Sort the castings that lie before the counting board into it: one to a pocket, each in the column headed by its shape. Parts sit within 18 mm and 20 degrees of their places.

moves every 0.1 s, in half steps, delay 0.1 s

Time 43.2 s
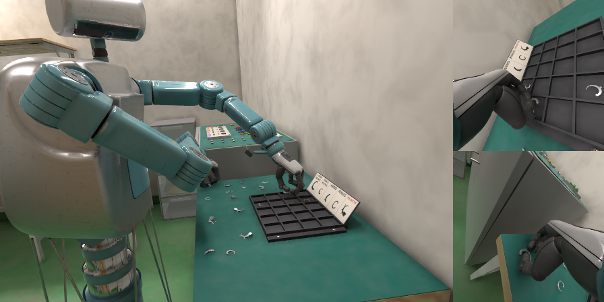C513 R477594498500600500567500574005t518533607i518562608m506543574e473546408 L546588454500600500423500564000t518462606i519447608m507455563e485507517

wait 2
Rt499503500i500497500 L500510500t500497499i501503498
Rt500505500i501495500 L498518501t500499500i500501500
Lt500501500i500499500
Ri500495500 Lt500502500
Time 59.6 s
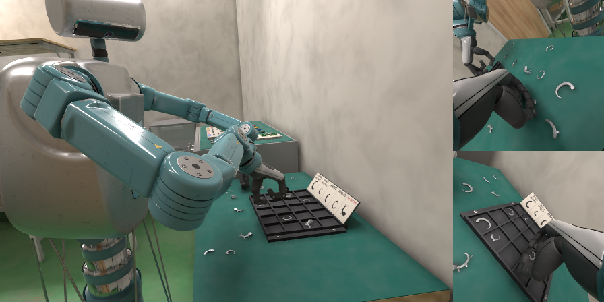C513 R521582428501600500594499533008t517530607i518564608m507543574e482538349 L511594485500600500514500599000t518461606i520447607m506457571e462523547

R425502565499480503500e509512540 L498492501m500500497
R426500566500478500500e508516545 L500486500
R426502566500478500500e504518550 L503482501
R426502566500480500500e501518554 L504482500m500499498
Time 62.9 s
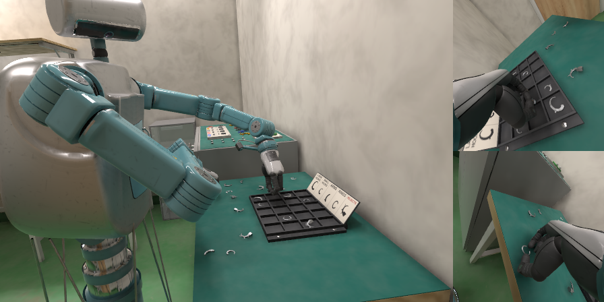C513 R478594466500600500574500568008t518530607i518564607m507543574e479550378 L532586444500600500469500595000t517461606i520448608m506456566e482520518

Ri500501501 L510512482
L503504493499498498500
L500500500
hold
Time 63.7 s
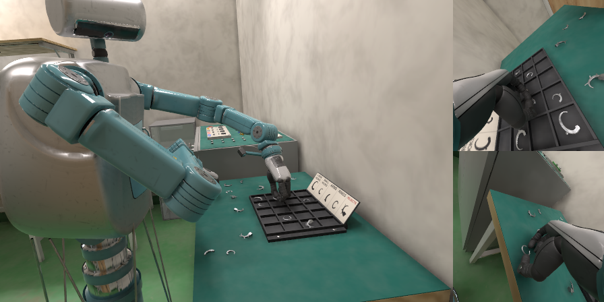C513 R478594466500600500574500568008t518530606i518563607m507543574e479550378 L534589441500600500465500594000t517461606i520448608m506456566e482521515

Ri500495500 L500514500t500501500i500499500
Rt500503500i500495500 Lt500502500i500498500
Rt500502500i501495500 Lt500503500i500497500
Ri501495500 L499496503t500503500i500497500
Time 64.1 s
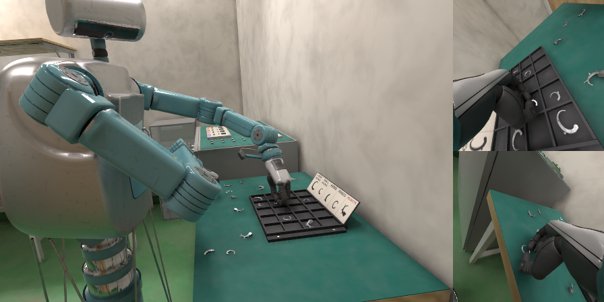C513 R478594466500600500574500568000t518535607i518558608m507543574e479550378 L534590441500600500465500594000t517463606i520446608m506456566e482522515

Rt500502500i500495501 L498482511500496500500t500506501i499492500m500500501
Rt500502500i500496500 L497468525500492500500t501504500m500501504
R497504499t500503500i500496500 L494464547500486500500i499495500m500500506e491466553
Rt500503500 L490470566500480500500m500500505e484466567
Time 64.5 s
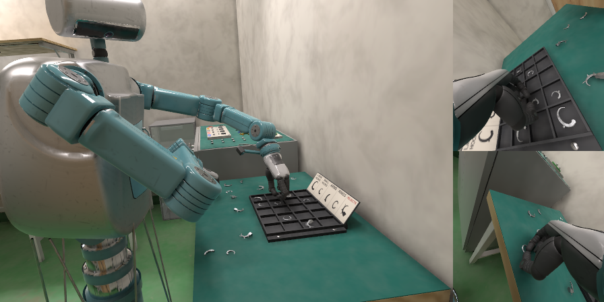C513 R478594466500600500574500568000t518537607i519553607m507543574e479550378 L533585446500600500460500592005t518468606i519439608m506456570e481518522

Rt500504500 L488480577500476500500m500500504e474474574
Rt500504500 L486492582498476501500e467482571
Rt500501498 L488498584498476501500
R500504500t501503498i501496498m500500497 L488502584501476502500m500500501
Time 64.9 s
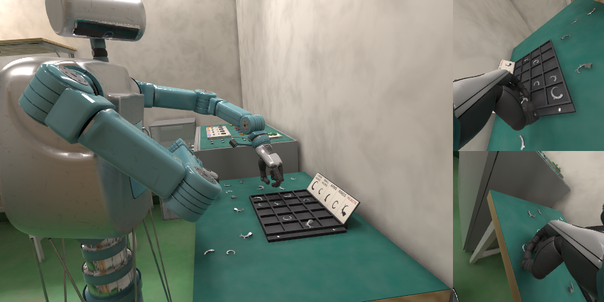C513 R478594466500600500574500568000t517539607i519552608m507543574e479550378 L530582463501600500445501583006t518468606i518438608m506456574e474513537

R500498500 L488506584501476502500
R499490498m500500497 L489508579500478500500
R502476496m500500497 L490506559500484500500
R506464494t500504498m500500497 L493504538500490500500
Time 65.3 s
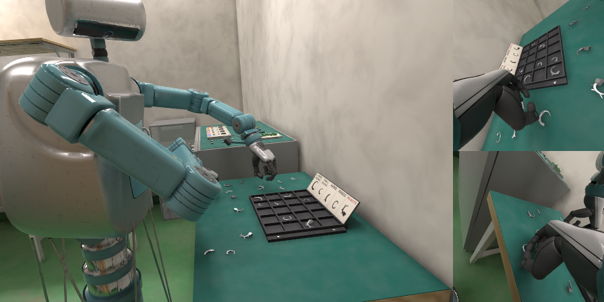C513 R478592465500600500574500568000t518539607i520551608m507543570e480550378 L528583479500600500432500574006t518468606i518438608m506456574e466513547

R509464492m500500497 L497502518
R507470493 L500502507501498502500
R504482495m500500497 L500500500
hold
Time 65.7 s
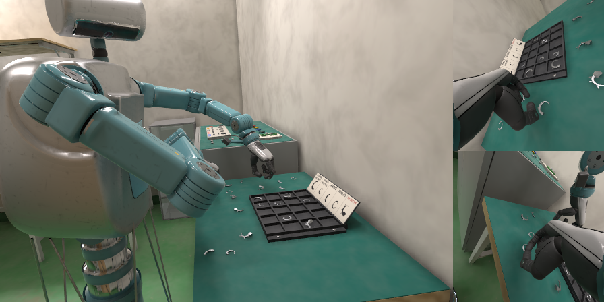C513 R479586464500600500574500568000t518539607i520551608m507543567e481547377 L528584481500600500431500572006t518468606i518438608m506456574e465513549

hold
R500500500m500501499
hold
R510500494 L499504498
R526498485500496500500 L495512496
R549496473500490500500 L494522494
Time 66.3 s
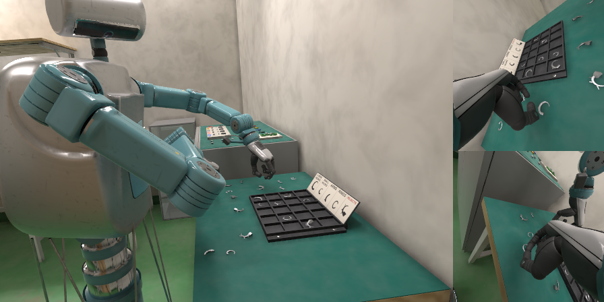C513 R481585463500600500573500568000t518539607i520551608m507544564e482547375 L527584481500600500431500572006t518468606i518438608m506456574e465513548

R571496459500484500500e523464435 L493526493
R583496451500482500500e522456427 L494526494
R586496449500480500500e517454430 L496526498
R586496449500480500500e512456438 L497522499
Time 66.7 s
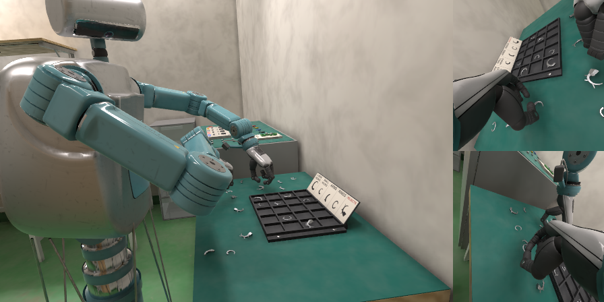C513 R496585455500600500565501576000t518539607i520551608m507544564e486538361 L526589480500600500431500572006t518468606i518438608m506456574e465516547

R587498451502480499500e509456444 L500520500
R587498451503478501500e509458454 L500516500
R585500450500478500500 L500512500
R585500450500480500500 L500508500
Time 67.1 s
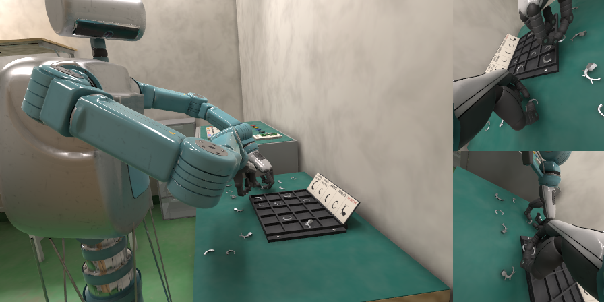C513 R514584444500600500553500585000t518539607i520551608m507544564e488530351 L526593480500600500431500572006t518468606i518438608m506456574e465518547

R585500450500480500500 L500504500
R586500449500478500500 L500504500i499500500
R587502451500478500500
R587504451500478500500
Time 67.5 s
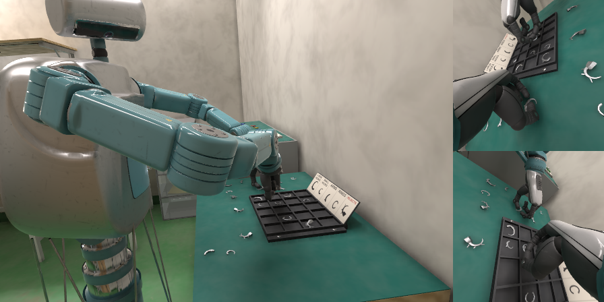C513 R532584434499600500539500592000t518539606i520551608m507544564e490524350 L526594479500600500431500572006t518468606i518439607m506456574e465518546

R586504452499478498500
R583508451499478498500
R580512454499480498500 Lt499500500i499500501
R569516460500484500500
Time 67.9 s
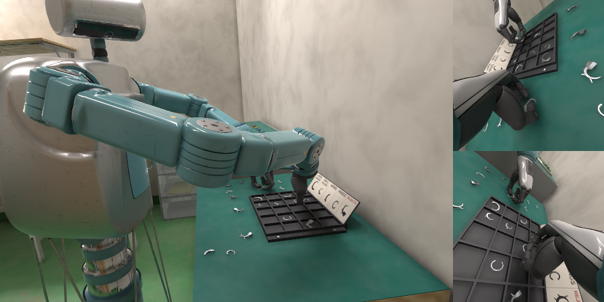C513 R550585424499600500525500597000t518539606i520551608m507544564e493525358 L526594479500600500431500572005t518468606i518439607m506456574e465518546

R553516471500488500500
R530514481499492498500 Li499499501
R513510491
R505504497 Li499499501
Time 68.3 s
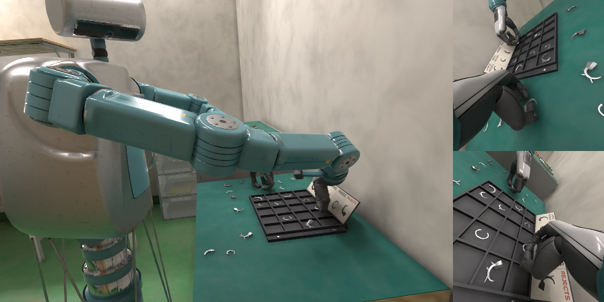C513 R559588419499600501517499599000t518539606i520551608m507544564e495524369 L526594479500600500431500572005t517468606i518439607m506456574e465518546

Li499499502
hold
R501502497t500503499 Lt501498500i500501501
R501508497t500501499i500499499 Lt500495500i500505500
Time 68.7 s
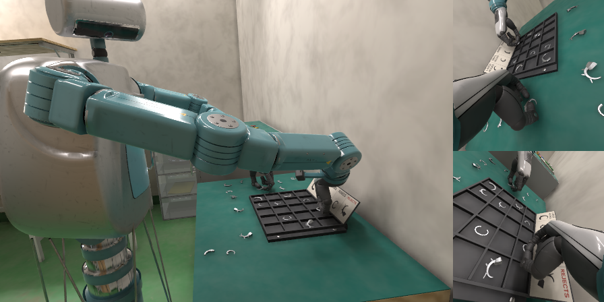C513 R560588418500600500517500599000t518539607i520551608m507544564e495524369 L526594479500600500431500572005t517468606i518439608m506456574e465518546

R499516498t500499500i500501500
R500514500 Lt500497500i501505500
Rt500496500i499506500m500500502 Li500505500
Rt500490500i499511500m500499506 Lt500499500i500505500
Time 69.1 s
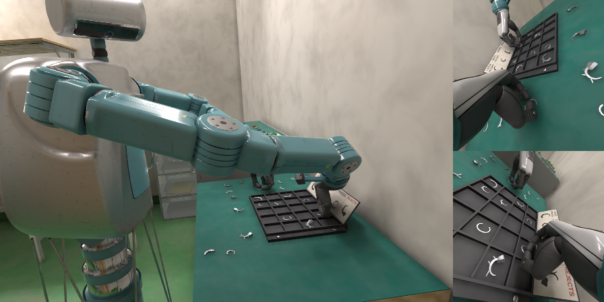C513 R560591418500600500517500599000t518538606i519553608m507544565e494525371 L526594479500600500431500572000t517463606i519444608m506456574e465518546

R498496501t500489500i499509500m500500506 Lt500498500i500504500
R491484504500496500500t500489501m500500506 Lt500498500i500503500
R478470510500490500500t500494501i499502500m499500504 Lt500500499i500501500
R454466520500480500500t500502500 Lt500498498i500502498m500500498
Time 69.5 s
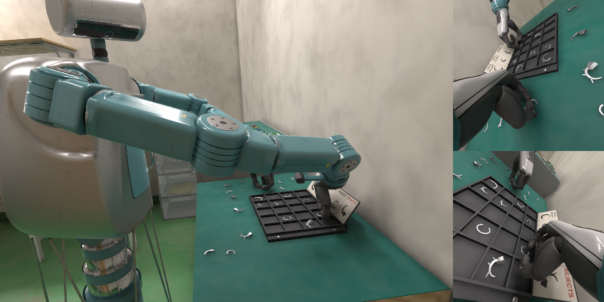C513 R558588419500600500515500599012t518526606i518562608m507544572e494525367 L526594479500600500431500572000t517462607i519447608m506456574e465518546

R431470530500472500500t500505500m500500502e494494449 Lt501497498i501503498m500500497
R417480534500468500500t500505499m500500501e492496458 Lm500500497e502494499
R412490537501468502500t500502500e492502469 Li501504499m500500497
R409496540501466502500t500501500 L498500501t500497499m500500497
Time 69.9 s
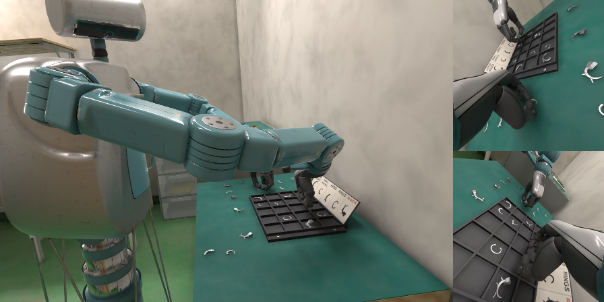C513 R544583425501600500495500600008t518530606i518563608m506543574e493524357 L526594479500600500431500572000t518462606i520447607m506456571e465517546

R409500540499466503500 L498494501m500500497
R411500538499466503500 L499486503m500500497
R411502538501466502500 L502476503t500496498i500504498m500500497
R412506537500466500500 L505472504
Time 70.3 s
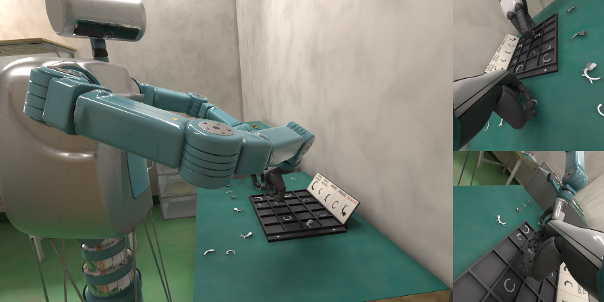C513 R525583433500600500471500596008t518531606i518563608m506543574e491526356 L526592480500600500431500572000t518462606i520448608m506456567e465516547

R416508535500468500500e499506510 L508472505m500500497
R433504529501476502500 L508474505
R455502519501484502500 L506478506
R478502510 L504486502i501504497m500499498
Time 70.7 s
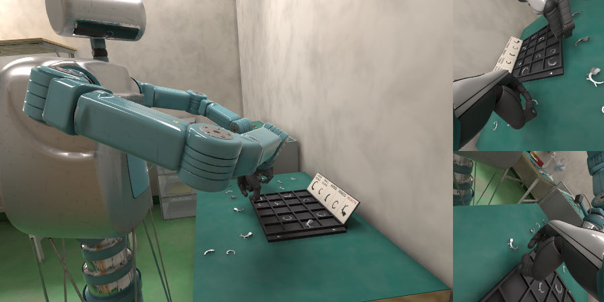C513 R509584439500600500452500588007t518531606i518563608m506543574e491528358 L527586481500600500431500572000t518462606i519448608m507456564e465513548

hold
hold
hold
R496512498 L515498486500502500500
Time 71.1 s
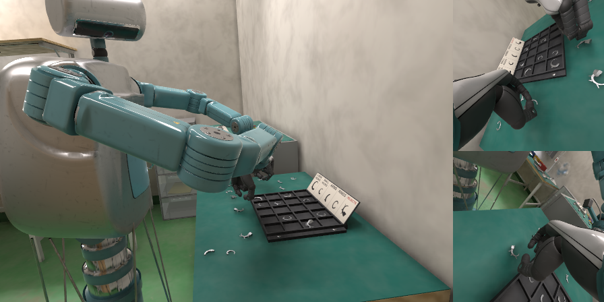C513 R507584440500600500450500587007t518531606i518563608m506543574e491528358 L528585481500600500431500572000t518462606i519448608m507455562e465513548

R491526494 L531496471500504500500
R491536494 L551494450500506500500
R494538494 L564494437500510500500
R496532498 L572496430499512498500
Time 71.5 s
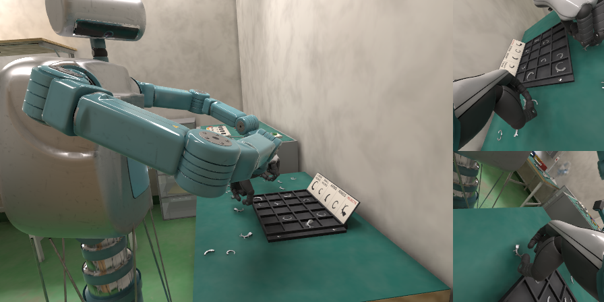C513 R506589439500600500451500587008t518531606i518563608m506543574e489531357 L535584474499600500433500574000t518462606i519448608m507455562e473514538

R497526499 L572500430501510497500
R500518500 L573508432502510499500
R500512500 L569516437500510500500
L552520452499508498500
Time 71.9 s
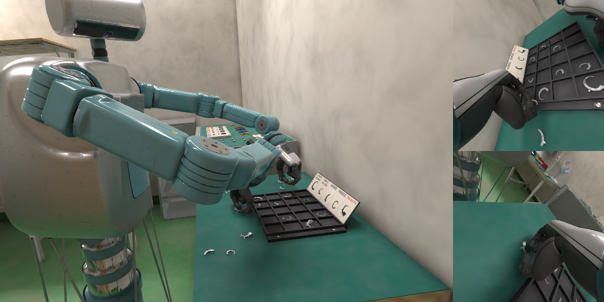C513 R505594439500600500451500587007t518531606i518563607m506543574e489533358 L551585459499600500440499580000t518462606i519448608m507455562e482519516

L534518471501504497500
L517512486
hold
Ri500500501
